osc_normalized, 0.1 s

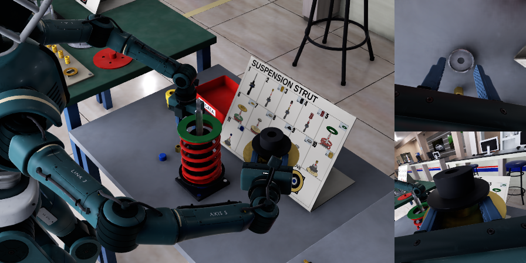R 590 -300 1084, 47 88 0, 88 -47 0, 54. L 521 225 773, -1 2 -100, 64 -77 -2, 50. Base. Camera 148 -1303 2022, 20 75 -63, 96 -29 -4

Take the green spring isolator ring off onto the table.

[0.000, 0.000, 0.000, 0.000, 0.000, 0.000, 0.24, -0.053, -0.057, 0.076, 0.023, -0.034, -0.077, 0.22, 0.000, 0.000, 0.000]
